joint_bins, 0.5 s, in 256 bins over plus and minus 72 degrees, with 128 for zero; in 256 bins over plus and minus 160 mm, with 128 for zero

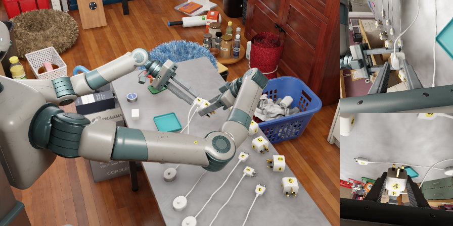R joints 57 58 -44 70 112 -96 -79, 623 -425 99, -2 70 -72, -100 0 3, 49. L joints 57 -15 -47 66 70 -62 55, 624 -372 134, -1 -88 -48, -3 48 -88, 35. Torso joints 640. Camera -546 -887 1151, 67 35 -65, 45 -89 -2

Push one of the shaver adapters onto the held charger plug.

142 123 116 128 96 124 131 73 128 139 132 144 132 119 135 70 128
